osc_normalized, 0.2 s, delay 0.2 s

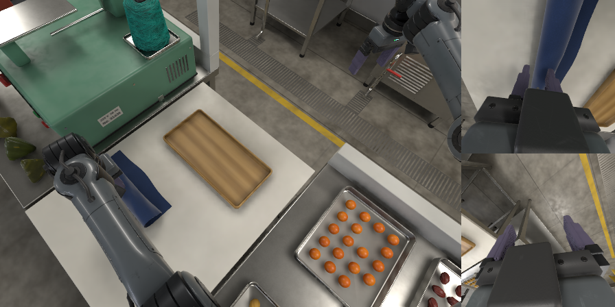R 537 -395 192, 0 0 -100, 0 -100 0, 94. L 456 421 76, 0 0 -100, 41 -91 0, 33. Base. Camera 163 219 714, 40 -19 -90, -36 -93 4

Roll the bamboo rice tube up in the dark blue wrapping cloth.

[0.000, 0.000, 0.000, 0.000, 0.000, 0.000, -1.00, -0.003, 0.010, -0.002, 0.000, 0.000, 0.000, 0.30, 0.000, 0.000, 0.000]
